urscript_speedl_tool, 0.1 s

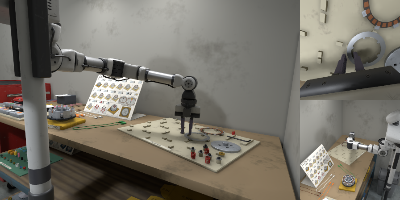R 180 265 850, 0 100 0, 96 0 -30, 23. Base. Camera 299, 1 14 99, 100 -4 0

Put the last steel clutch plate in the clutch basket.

speedl(in_tool([0.002, -0.005, 0.031, 0.00, 0.00, 0.00]), a=5)
rq_move(202)
set_base([0.000, 0.000, 0.00])
